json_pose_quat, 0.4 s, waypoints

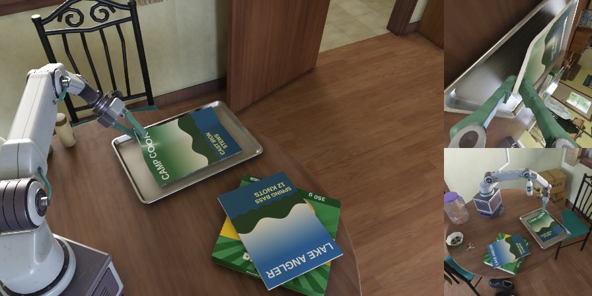R 489 93 54, 5 -73 -68, 4 -68 73, 6. Camera -158 -398 862, 63 23 -75, 34 -94 0
{"arm": {"position": [0.489, 0.093, 0.054], "rotation": [0.397, 0.917, 0.031, 0.015], "gripper": 0.006}}

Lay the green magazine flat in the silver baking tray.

{"arm": {"position": [0.490, 0.092, 0.043], "rotation": [0.390, 0.920, 0.032, 0.012], "gripper": 0.020}}
